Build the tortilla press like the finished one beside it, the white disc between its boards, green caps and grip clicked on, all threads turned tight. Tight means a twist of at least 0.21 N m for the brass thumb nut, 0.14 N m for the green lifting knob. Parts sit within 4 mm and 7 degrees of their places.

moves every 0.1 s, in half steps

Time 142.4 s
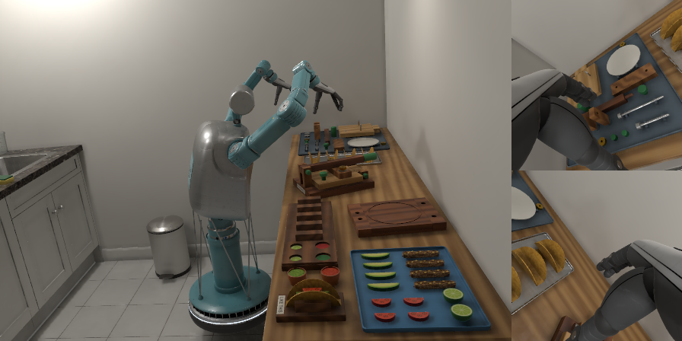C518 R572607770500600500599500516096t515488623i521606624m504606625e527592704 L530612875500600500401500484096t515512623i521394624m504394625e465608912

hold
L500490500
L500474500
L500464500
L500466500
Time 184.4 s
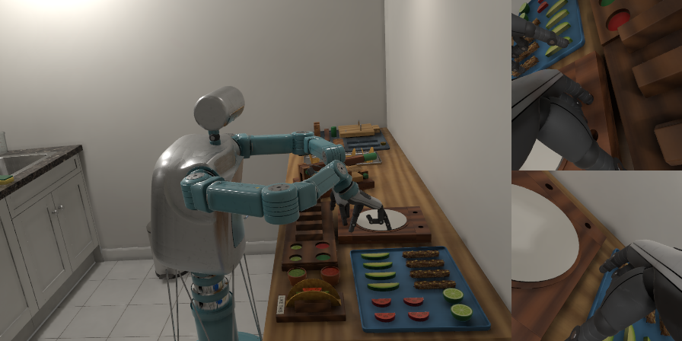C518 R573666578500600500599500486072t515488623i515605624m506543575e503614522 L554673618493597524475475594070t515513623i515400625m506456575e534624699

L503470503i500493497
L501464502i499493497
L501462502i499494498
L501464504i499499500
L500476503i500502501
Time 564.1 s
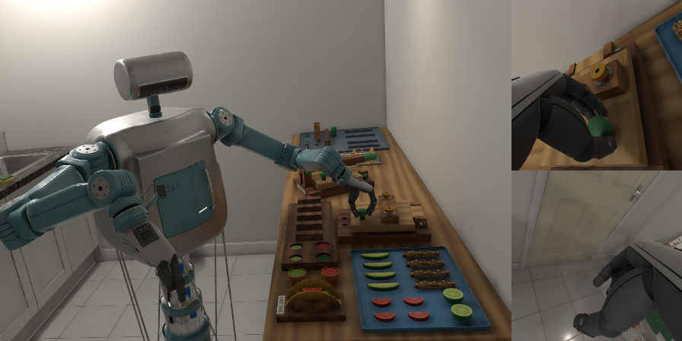C518 R448614434513599510554501416029t515517624i515577625m506543574e361588472 L570659595500600500404500471028t515474624i524433625m506430625e517624654

Lt500497500i500504500
Lt500501500i500504500
Lt500498500i500501500m500501500
Lt500494498i499502499m500503499
Lt500494499
Lt500494499i499503499m500503500
L500500500500508500500t500494499i500504499m500504500
L500500500500546500500t500493498
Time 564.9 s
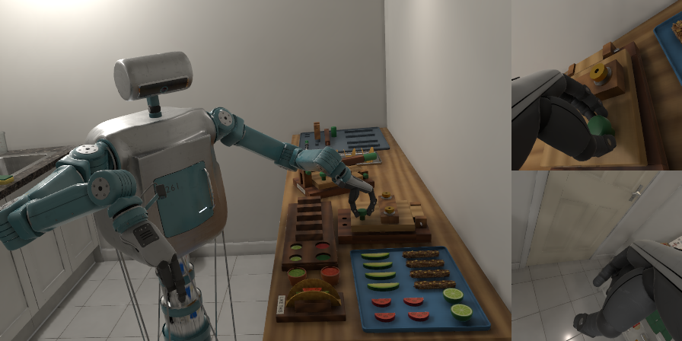C518 R448614434513599510554501416029t515517624i515577625m506543574e361588472 L570659594500600500404500473025t515472624i524434625m506430625e517624654

L497500500500590500500m500504499
L496500501500612500500t500492498e495432595
L496500501500614500500t499491498i499503499m500505498
L498500501500606500500t499490498i499504499
L500498500498596501500e508434530
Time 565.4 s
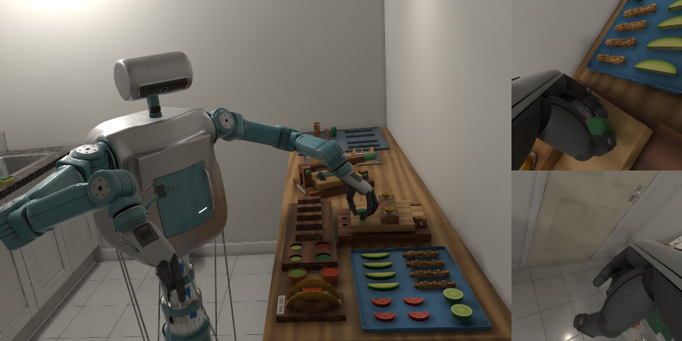C518 R448614434513599510554501416029t515517624i515577625m506543574e361588472 L569660595500600501420499560023t516472624i524436624m506431625e516609673

L500498500497590500500e513444512
L503498503497584500500i500502500m500505499
L504500502497582500500t498490497
L504500502500588500500
L504500502500598500500
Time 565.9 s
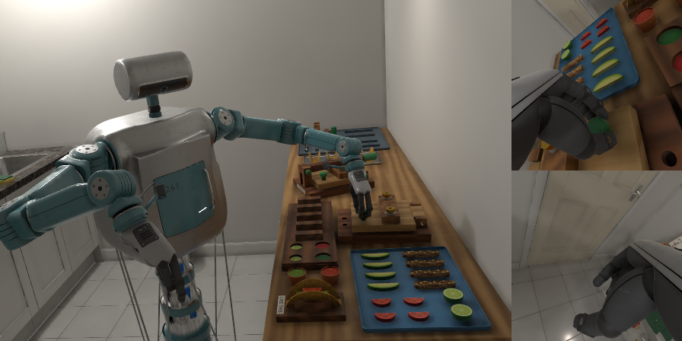C518 R448614434513599510554501416029t515517624i515577625m506543574e361588472 L569660595500600501486499599021t517470624i524437625m506431625e520605670

L501500502500608500500
L503502500500614500500
L502502499500616500500
L500502497500616500500t496491498m500506498
L499500496501596502500
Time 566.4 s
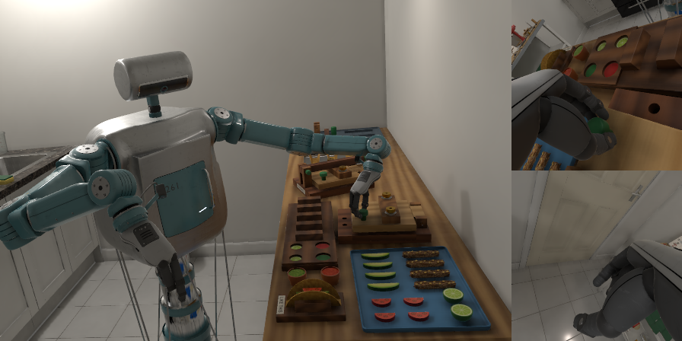C518 R448614434513599510554501416029t515517624i515577625m506543574e361588472 L570660596501600499576500565021t517470624i524438625m506431625e529607641

L498498494501552502500
L497498497503518500500
Lt498490497i499503499m500507498
hold
L499500498500500500500t500494499i500501500m500504499
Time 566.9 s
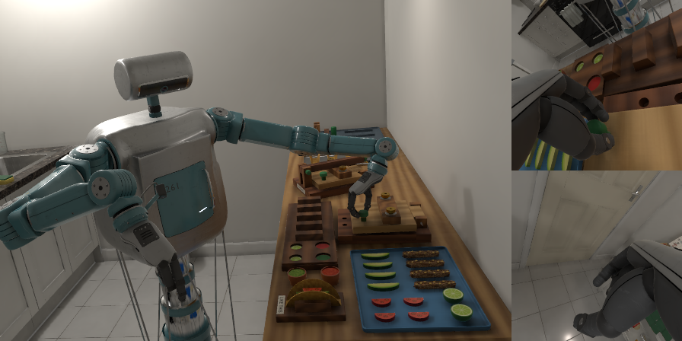C518 R448614434513599510554501416029t515517624i515577625m506543574e361588472 L570660596500600500589500545019t514470624i523441624m506432625e530603631

Lt500499500i501498501m500501500
Lt500501500i501497501m500499500
Lt500501500i500496500m500498500
Lt500502500i500496500m500497500
Lt500502500i500496500m500497500
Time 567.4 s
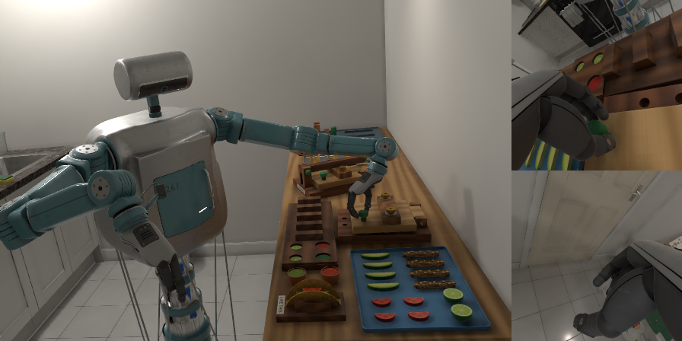C518 R448614434513599510554501416029t515517624i515577625m506543574e361588472 L569659596500600500589500545024t515472624i523437624m507430625e530604631

Lt500507500i500493501m500496500
Li500493501m500498500
Lm500500501
Lt500501500i500497500m500501500
L502500499500482500500m500501500
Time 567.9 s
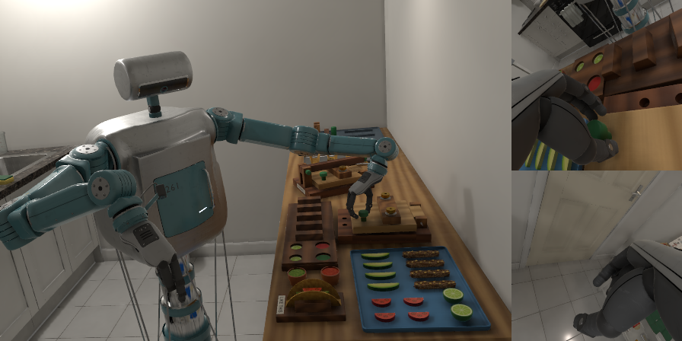C518 R448614434513599510554501416029t515517624i515577625m506543574e361588472 L569660596500600500589500545036t515479624i524429625m507427625e530604631

L502500496500442500500i500499500
L503500497500412500500e480530613
L502498499498400501500
L503498497498398501500
L506498498497398500500
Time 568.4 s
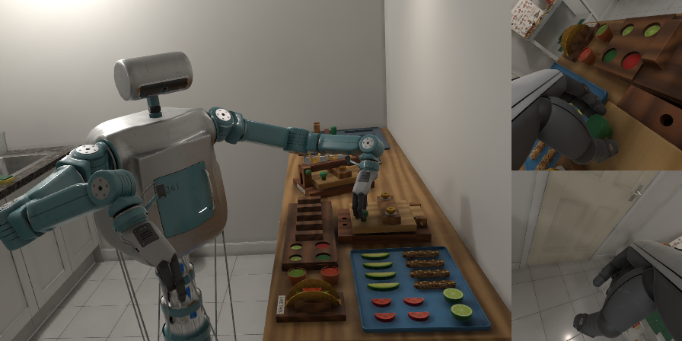C518 R448614434513599510554501416029t515517624i515577625m506543574e361588472 L570660595500600501536499593036t515478624i524428625m507426625e525609656

L506500500497400500500
L503500503497406500500m500502500
L503498503497418500500
L501500502497452500500m500503500
L500500500499482498500
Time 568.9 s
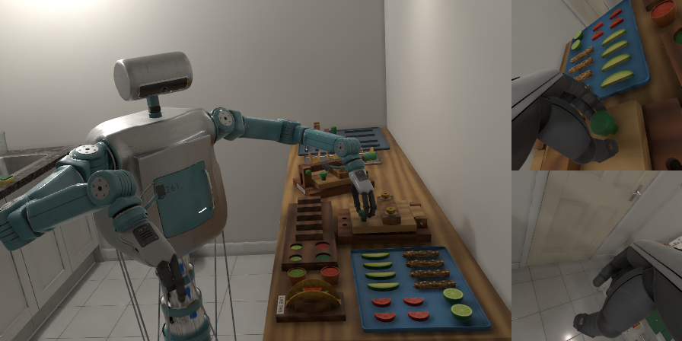C518 R448614434513599510554501416029t515517624i515577625m506543574e361588472 L571659595500600500464500593036t515478624i524426626m507428625e519604673

Li500502500
hold
Lt500497500i500501500
Lt500495500
hold
Lt500495500
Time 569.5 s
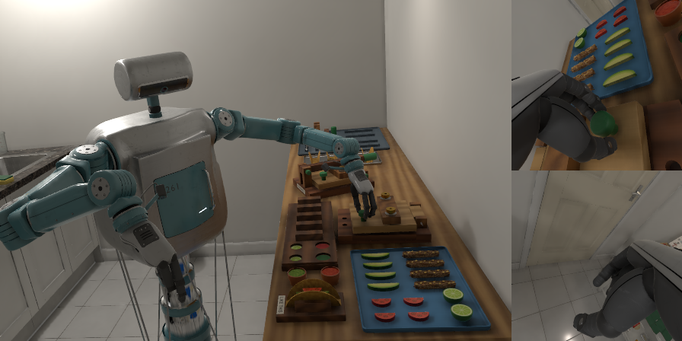C518 R448614434513599510554501416029t515517624i515577625m506543574e361588472 L571659595500600500463500593032t515474624i524427626m507428626e519604673

Lt500496500
Lt500496500
Lt500496500
Lt500496500
Lt500499500
Lt500497499i499504499m500503499
Lt501493498i499506499m500505499
Lt501490497i499507499m500507498
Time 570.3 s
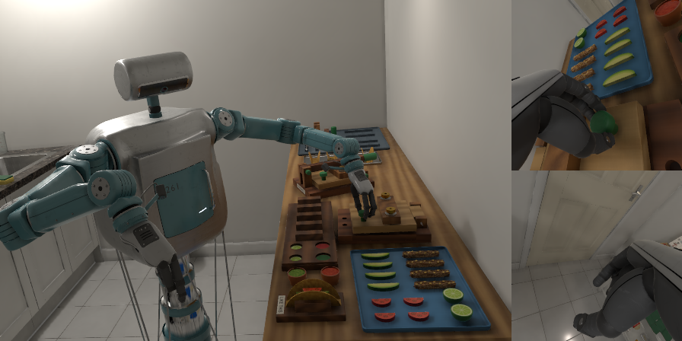C518 R448614434513599510554501416029t515517624i515577625m506543574e361588472 L571659595500600500463500593025t515469624i524428625m507429625e519604673

L501502502501508502500t501490497
L501502502501540502500t501490497i499507499
L500502500500572500500
L499502498500592500500
L497502497502608499500
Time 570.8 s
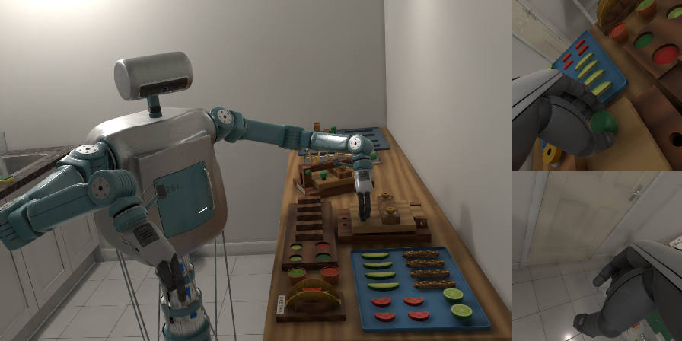C518 R448614434513599510554501416029t515517624i515577625m506543574e361588472 L571659595500600500516500599024t515469624i524428626m507430625e522608664

L495502497502618499500
L495504497502622499500
L493502498503602500500
L494500500503554500500
L496502501503516500500
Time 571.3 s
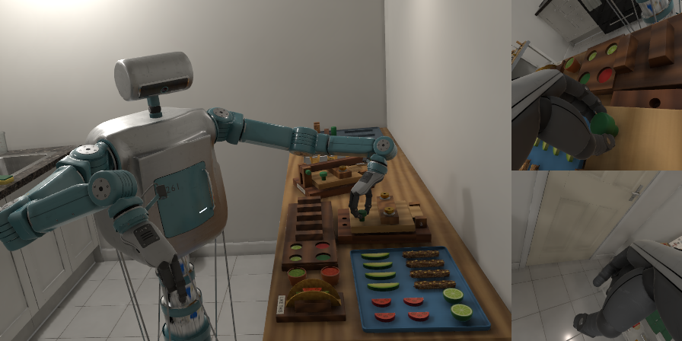C518 R448615434513599510554501416029t515517624i515577625m506543574e361588472 L570659594500600499581500558025t514471624i523431625m507432625e530605635

Li500503499m500502499
hold
Lt501493499i500502500m500501500
Lt500499500i500501500m500501500
Lt500501500i500499500m500499500
L498502501t500501500i500498500m500498500
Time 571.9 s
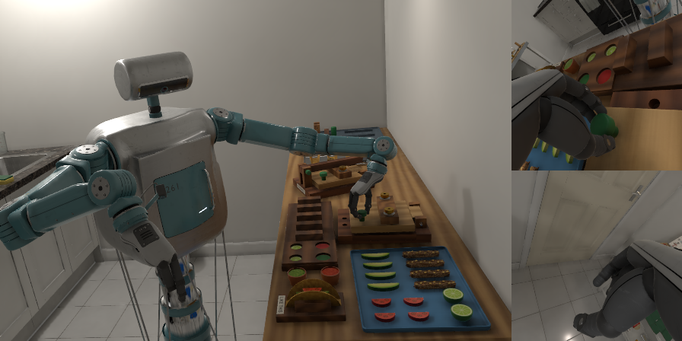C518 R448614434513599510554501416029t515517624i515577625m506543574e361588472 L570659594500600500582500558027t513473625i524431625m506431625e530605635

Lt501501500i500497500m500497500
L501502502500500500500t501502500i500496500m500497500
Lt501503499i500498500
Li499500500m500500499
Lt500504500i500501500m500501500
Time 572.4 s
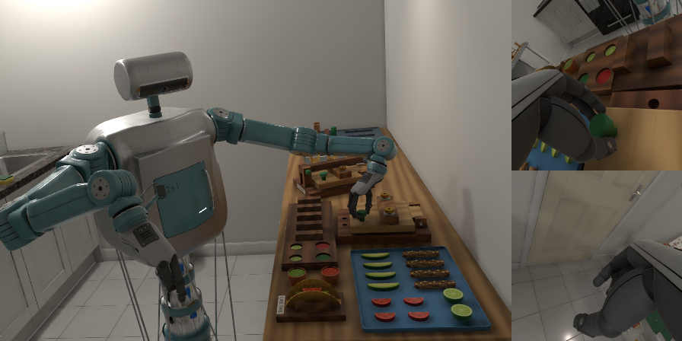C518 R448614434513599510554501416029t515517624i515577625m506543574e361588472 L570660594500600500582500558033t514476624i523427625m506428625e530605634

Lt501503500m500500501
L500502500500478500500
L500502500502434499500e483520592
L500500503500398500500
L498498504497382500500
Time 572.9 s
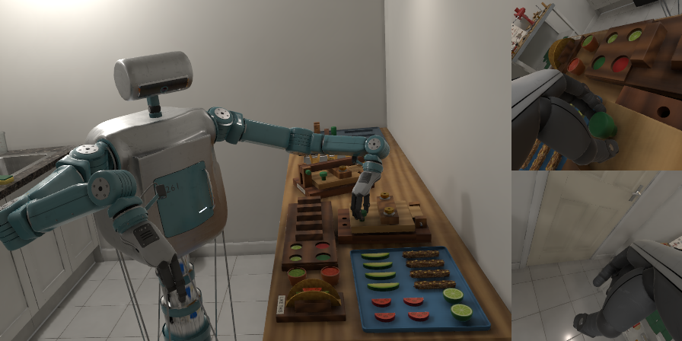C518 R448614434513599510554501416029t515517624i515577625m506543574e361588472 L570660594500600501551499586036t515479624i524428625m506428626e527609650

L498498501497384500500
L497498497497398500500
L499498496497408500500
L500498497497432500500
L499498498497466500500
